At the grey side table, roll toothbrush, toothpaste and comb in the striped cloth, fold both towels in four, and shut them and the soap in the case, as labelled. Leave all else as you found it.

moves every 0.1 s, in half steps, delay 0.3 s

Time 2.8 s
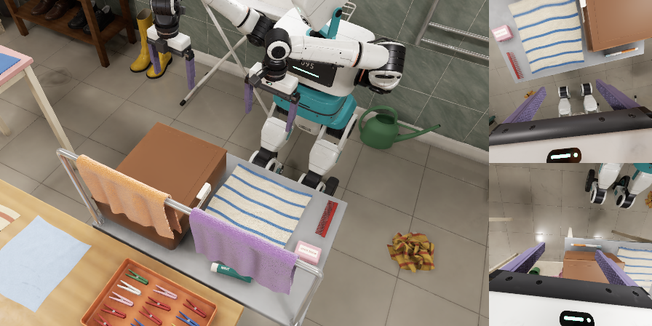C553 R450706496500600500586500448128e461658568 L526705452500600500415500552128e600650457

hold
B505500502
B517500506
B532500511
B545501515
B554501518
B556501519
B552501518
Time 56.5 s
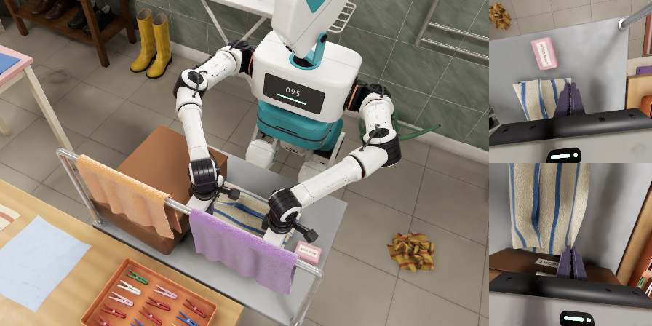C553 R483752393501600502456502410004e465682465 L533752369500600501455501410004e597676405

R524480543495500503500 L524480543495500503500
R524482543495500503500 L524480543495500503500e543466515
R524488545495500503500 L524488545495500503500
R525496550493500502500 L525496550493500502500
R527500551495500503500e482476532 L527500551495500503500
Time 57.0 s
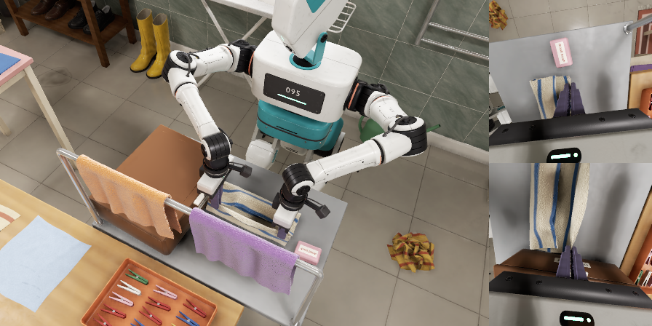C553 R489745404497600496456495410004e458673474 L538745380497600495455494411004e610667408

R525500550496500502500e487476529 L525500550496500502500
R524506548496500502500 L525506547496500502500
R522514547495500503500 L524514545495500503500
R524518545495500503500 L525518547495500503500
R524518545495500503500 L524518545495500503500
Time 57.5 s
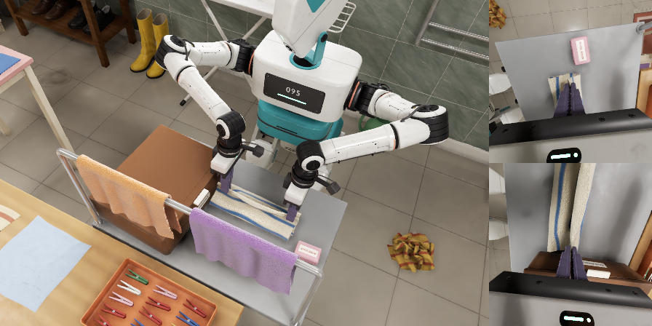C553 R496745417495599490456489411004e453667482 L545745393495599489456488411004e621662412

R521522540495500503500 L519522541495500503500e516488512
R517526534493500502500 L516526536493500502500e508490509
R517528534493500502500 L516528533493500502500e507496507
R516528533495500503500 L517528532495500503500e509498505
R514528529495500503500 L514528529495500503500e504500501
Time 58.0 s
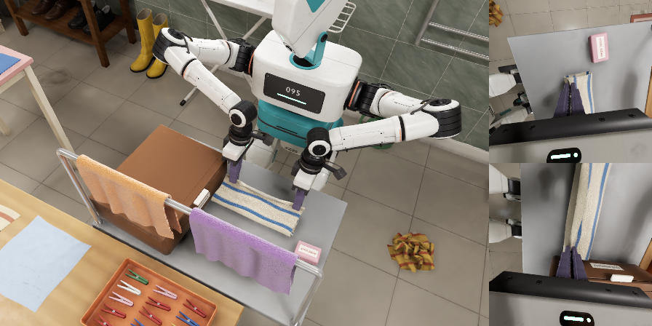C553 R502751429492598484457482412004e452665486 L551751405492598483456482412004e627660414

R511528523495500503500 L511528523495500503500e504510493
R511528521495500503500 L510528522495500503500e505520486
R510526519495500503500 L510524519495500503500e502518489
R505516512 L508516512
R502504504
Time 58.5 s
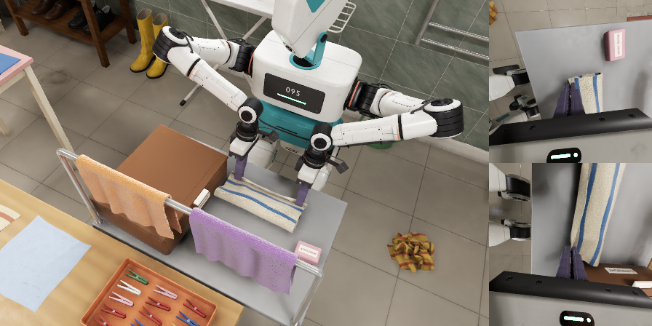C553 R505759436489597479457476413004e453664485 L555759412489597478457475413004e629662414

L500500500
hold
hold
hold
hold
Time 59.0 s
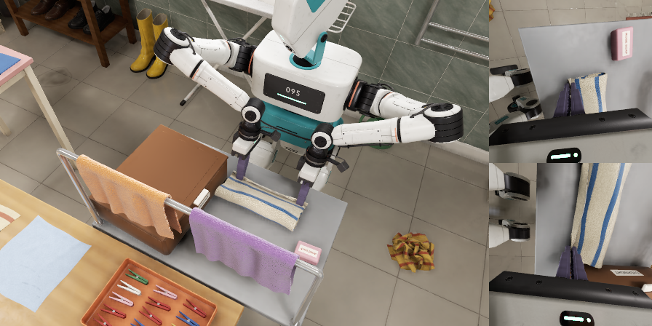C553 R506761438488597478457475413004e453664484 L556761414488597477457474413004e629663413

hold
R500502503497500500500 L501502501497500500500
R503504505 L502504504
R502506507 L502504507
R503506505500500500510 L503504505501500499510
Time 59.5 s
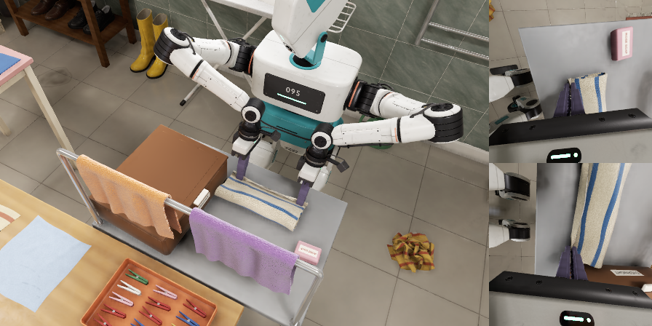C553 R506761438488597477458474413004e453664485 L556761414488596476457474414004e629663413

R502504504500500500504 L502502504501500499504
R501500501500500500506 L501502501500500500506
L500500500
L500500500
hold
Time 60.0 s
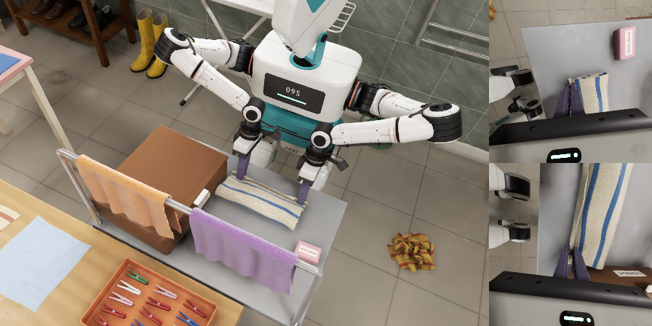C553 R507762439489597477457474413014e453664484 L556762415489597476457474414006e628663413

R500500500500500500506 L500500500500500500509
hold
R500500503 L501500501
R503498508 L505498507501500499500
R506494514501500499500 L506494514
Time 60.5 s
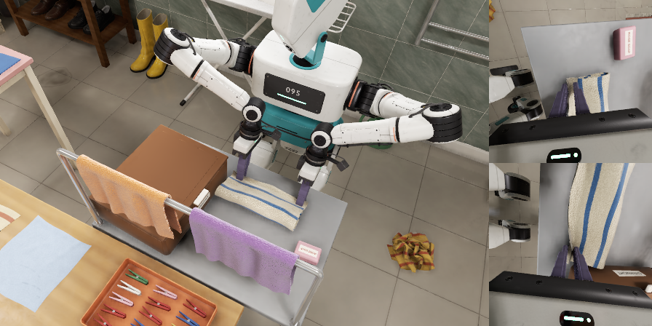C553 R507762439488597477457474413015e454664484 L556762415489597476457474414015e628663413

R509492516504500498500e502490507 L507492517504500498500
R508494515504500498500e502492504 L507494517
R505496510e500496503 L506496511504500498500
R502498504501500499500e499498501
hold
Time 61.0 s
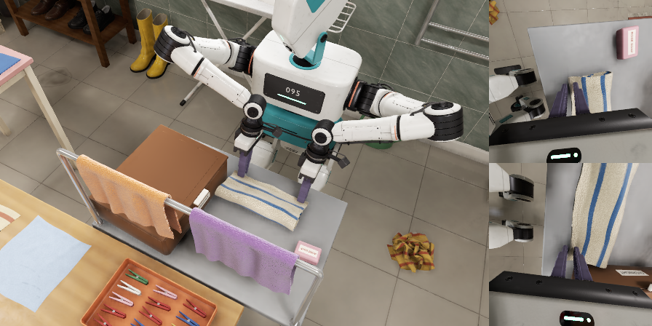C553 R509760443489597479457476413015e454663485 L558760418490597478457476413015e629662414

hold
R501482501504500498508 L505482497504500498508
R504462504510500495515 L512462495508500497515
R507452504511500494500 L515452495510500495500
R506452503510500495525 L515452492509502492525
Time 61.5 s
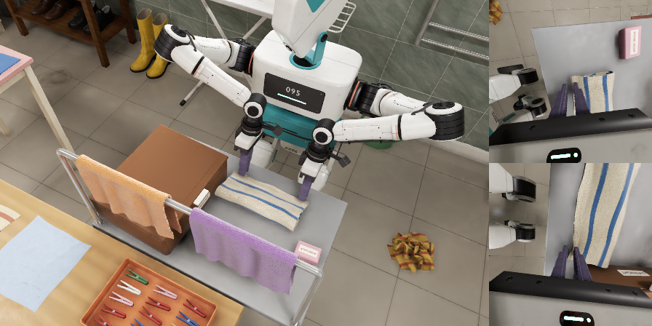C553 R509759443491598480457478412015e453662486 L558759419491598481456479413015e631662414

R500448492508500497500 L519458482508512494500
R495444482508500497510 L527464470507524495510
R495444479508500497500 L531468466505530494500
R495444479507500498510 L529468464504530493510e527510508
R493444478507500498500 L529466464504530493500e522506509
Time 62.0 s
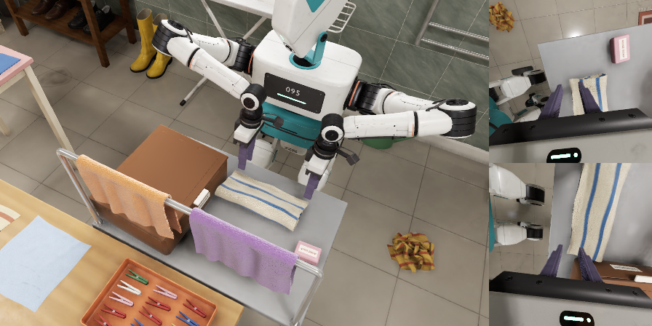C553 R509745442495599489456488411050e452661490 L564747414494599489448488416051e641664417

R490448475507500498508 L528466466507530493506
R481462459505500497500 L520474469505530494500
R470478444504500498508e509506484 L510480474504532496507
R464486435504500498500e513508477 L504482477503532497500
R462486434504500498509 L506482478503530497507
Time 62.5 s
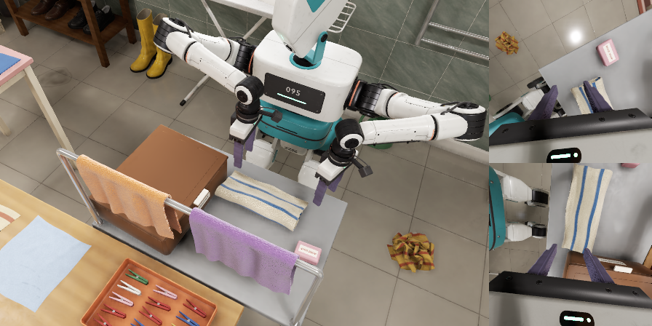C553 R507731434498600496456495410068e453660489 L571738405497600496425495434067e647667418

R462486434 L507482477503530497500
R465488440503500500500 L506482478503528497500
R480492463 L504488487501518499500
R492498488
L500500500
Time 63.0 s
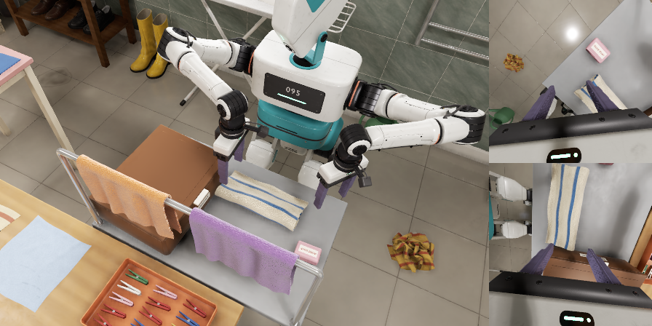C553 R497727417500600500456500410085e457663481 L573733399499600499410499457081e646668417

R500500500
hold
hold
Le499490501
L500502500
R500502500e497486500 Le500486497
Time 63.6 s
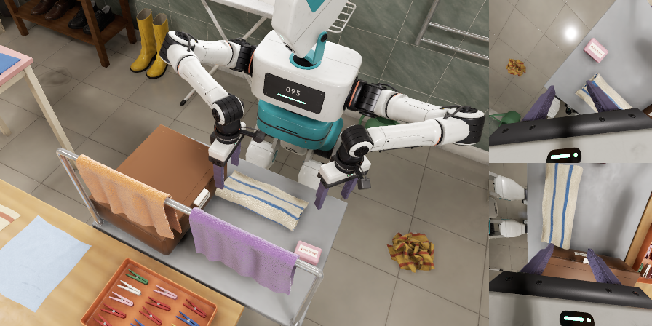C553 R496726416500600500456500410085e458664480 L573733398499600500408499460081e646668417

Re496482499 Le500484494
Re494482497 Le500480494
Re494484497 Le500480494
Re494480497 Le500478494
Re493476496 Le498476493
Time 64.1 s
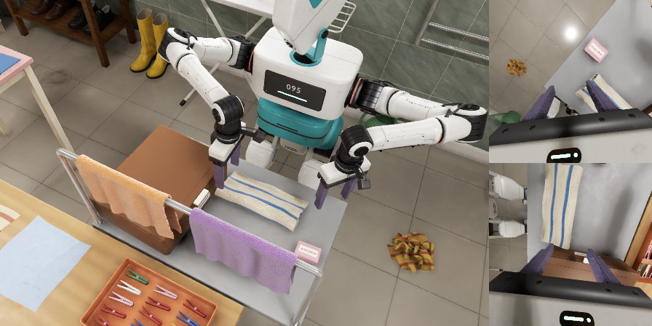C553 R496726415500600500456500410085e457660480 L573733398500600499408499460081e646664416

R500502500e493476496 Le500474492
Re493476496 Le498472493
Re494476495 Le498474493
Re494476495 Le497474492
Re494474495 Le497472492
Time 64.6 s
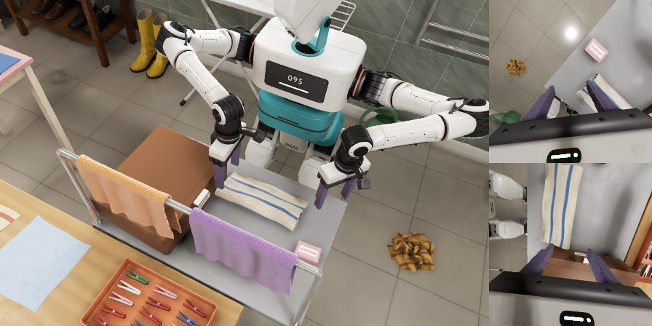C553 R496727416500600500456500410085e456654479 L573733398499600500408499460081e646657414

Re494474495 Le495470490
Re495474493 Le495470490
Re497474495 Le494470492
Re497476495 Le494472492
Re497476495 Le494474492
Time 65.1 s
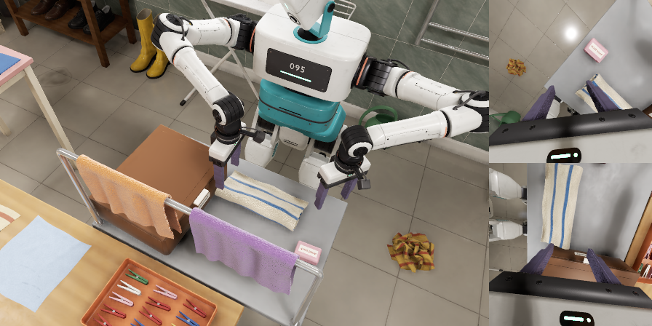C553 R496727416500600500456500410085e454647477 L573733398500600500408499460081e645649412

Re497478495 Le494476492
Re498482496 Le494478492
R500498500e498484496 Le494482495
Re500486497 L500498500e496484496
Re500488497 Le496488496
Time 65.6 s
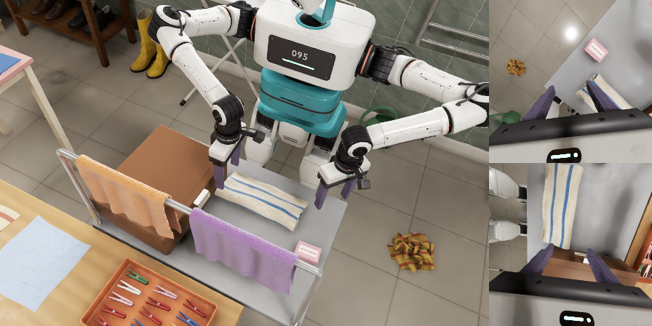C553 R496727416500600500456500410085e454641475 L573733399500600500408499460081e644642410

R500498500
Re499494499 Le497494497
L500498500
hold
hold
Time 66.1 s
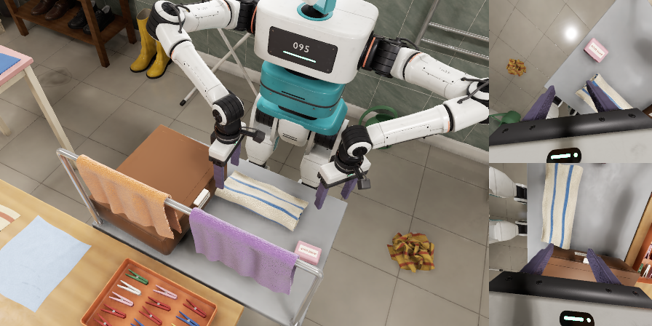C553 R496727416500600500456500410085e454638474 L573733399499600499408499460081e643639409

hold
hold
B506500500
B520500500
B536500501
L497504495501500499500 B546500501
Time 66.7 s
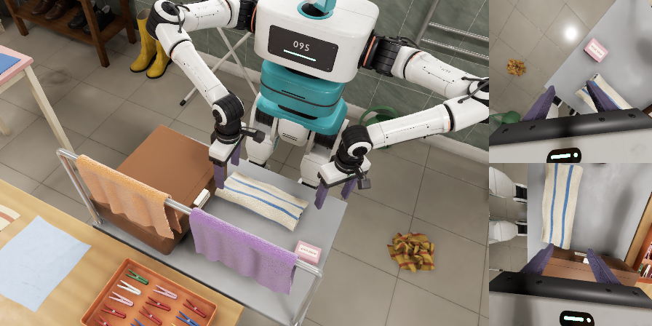C553 R496726415500600500456500410085e453638473 L573732398499600499408499460081e643639408

B548500500
B540500500
B526500500
hold
hold
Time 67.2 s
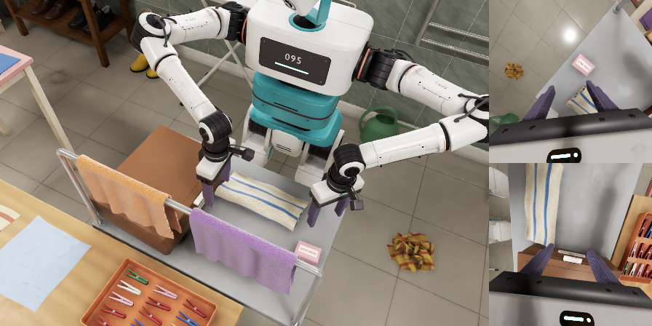C553 R487727396500600500456500410085e444638453 L563733379500600500408500460081e633639388

hold
hold
hold
hold
hold
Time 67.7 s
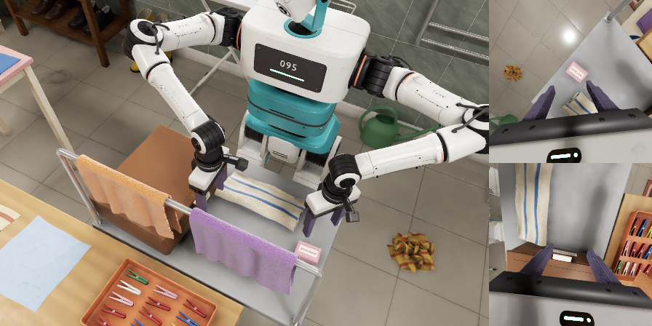C553 R485726393500600500456500410085e443638451 L562732376500600499408500460081e632639386

R496506504506502511497
R492512509511502523500
R492514512514502529500
R492512515514502529500
R492512515514502526500
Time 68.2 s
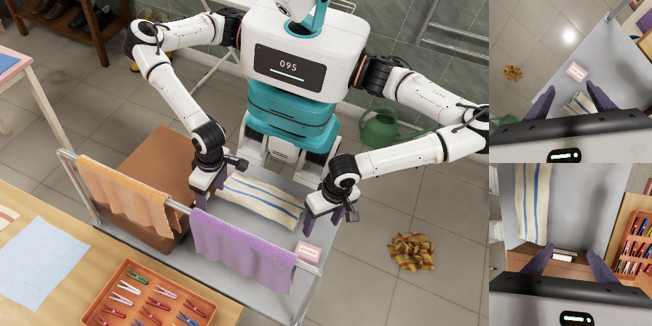C553 R485727394494600503455500410085e447637448 L562732376500600500408500460081e632639386

R492514512514502526497
R492514512514502526500
R492512512513502528500
R492510512513502528500
R492510512516502527497
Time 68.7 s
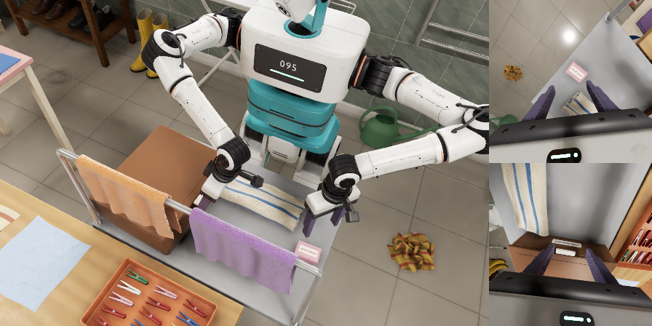C553 R482731397469594517454501411079e461639439 L562732376500600499408500460081e632639386

R492510512516502527500
R495510512513502525500
R497504506507502517500
hold
hold
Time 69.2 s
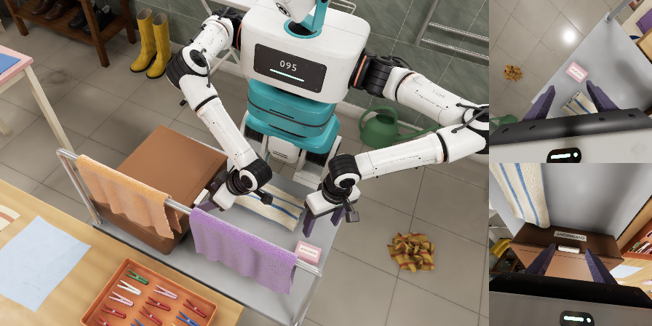C553 R480734400447580530452501412076e476646432 L562733376500600500408500460081e632639386

hold
R493508505500500500497
R488516508500500500496
R486520509
R486518509
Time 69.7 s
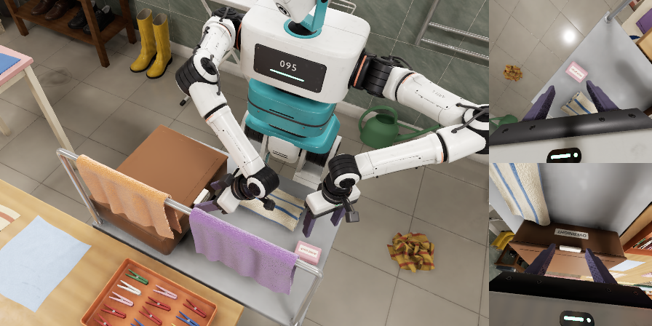C553 R480734401444576531451500413076e477647432 L562732376500600500408500460081e632639386

R490512505
hold
hold
hold
R500498500500500500493
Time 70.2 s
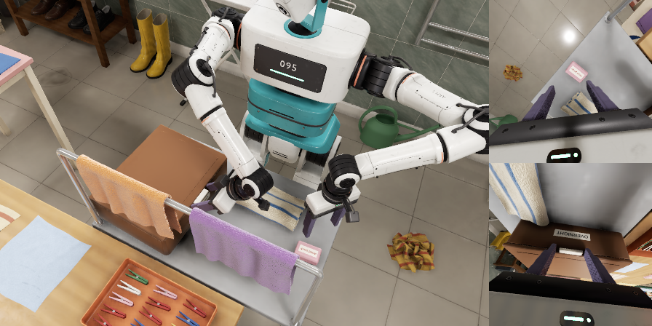C553 R477738403444576532451500413072e475649432 L562732376500600500408500460081e632639386

hold
R500500500
hold
R500500500500500500493
hold
R500500500500500500493
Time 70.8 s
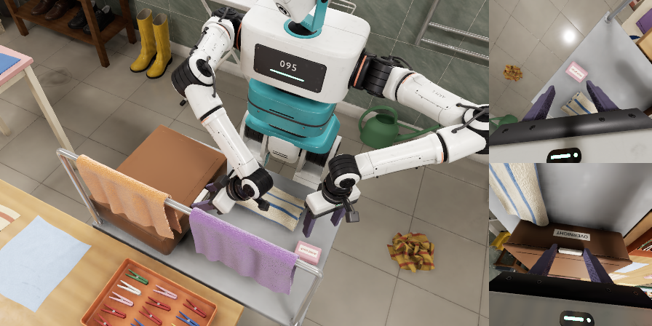C553 R477738403444576532451500413065e475648432 L562732376500600500408500460081e632639386

hold
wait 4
R502500504500498500500
R502500510
R502500510500496500500
R502500510
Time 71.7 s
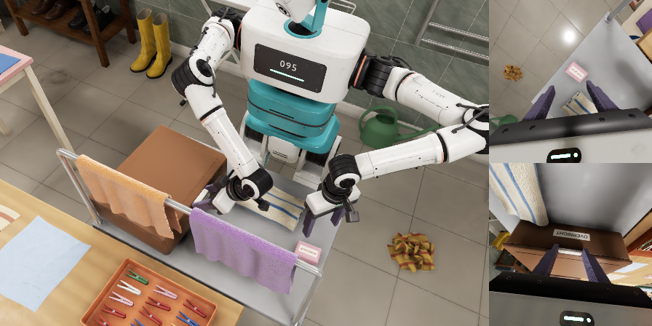C553 R477738403444576531451500413060e475648432 L562733376500600500408500460081e632639386

R502500510
R503500511500498500500
R503500511500498500500
R503500511500498500500
R502500510501498499500
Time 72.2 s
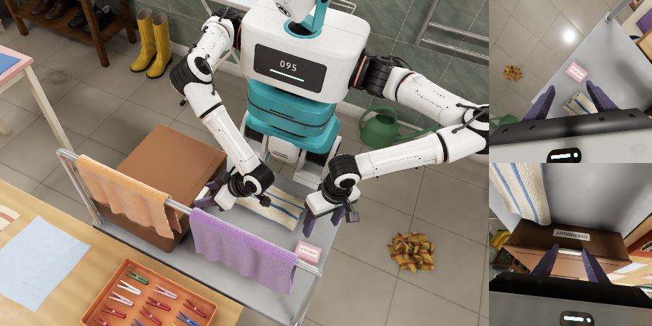C553 R478738405443576530453500411060e474647432 L562733376500600500408500460081e632639386

R502500510
R502500510501498499500
R502500510
R502500507e504492501
R500500503500500500500e506494500
